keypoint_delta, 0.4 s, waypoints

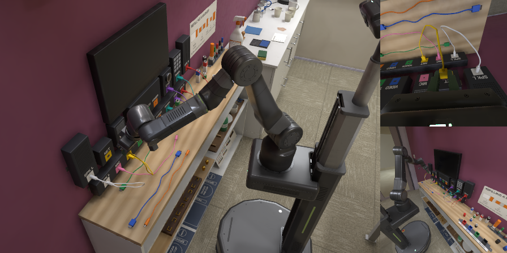R -244 869 824, -37 91 21, -49 0 -87, 19. Base. Camera 1113, 0 67 74, 100 0 0

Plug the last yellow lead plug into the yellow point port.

R471557507485500478506499510 B500500500
